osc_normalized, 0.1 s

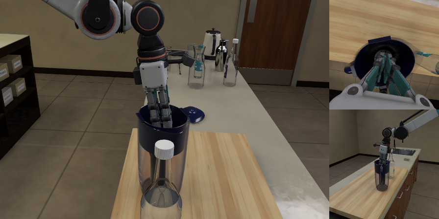R 158 -757 286, -1 -18 -98, -100 5 0, 6. Camera -507 -761 623, 91 0 -42, 2 -100 5

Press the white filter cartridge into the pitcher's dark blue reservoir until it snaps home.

[0.000, -0.006, -0.016, 0.000, 0.000, 0.000, 1.00]
